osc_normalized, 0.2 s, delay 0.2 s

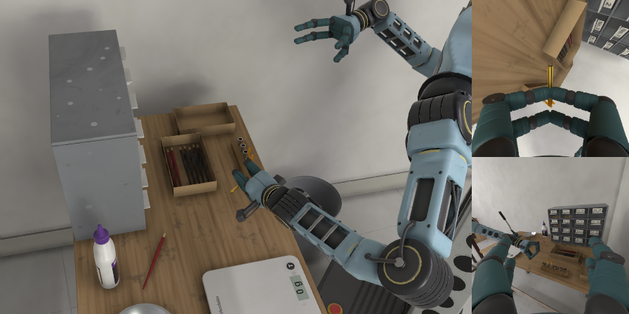R 418 -71 292, 32 95 -7, 94 -32 -10, 112, tips 19 -66 131, 19 66 131, -19 66 131, -19 -66 131. L 436 251 69, 76 -50 -43, 55 13 82, 0, tips 19 5 109, 19 -6 109, -19 -5 108, -19 5 108. Camera 74 1037 957, 32 -65 -69, -87 -49 6

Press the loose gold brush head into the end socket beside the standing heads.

[0.000, 0.000, 0.000, 0.000, 0.000, 0.000, -1.00, 0.000, 0.000, 0.000, 0.000, 0.000, 0.000, 0.000, 0.000, 0.000, 0.000, 0.000, 0.000, 0.014, -0.080, 0.050, -0.338, -0.025, 0.198, 1.00, 0.000, -0.006, -0.006, 0.000, 0.003, -0.006, 0.000, 0.003, -0.010, 0.000, -0.004, -0.006]
